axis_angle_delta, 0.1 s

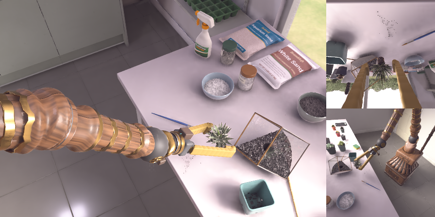R 957 -111 126, 77 -21 -61, 21 97 -7, 96. Camera 459 -363 1029, 41 43 -80, 70 -71 -2

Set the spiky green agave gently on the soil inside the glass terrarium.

position: 1.3 -0.8 0.9; rotation: -0.11 -0.41 -0.91 8.3; gripper: 9.1
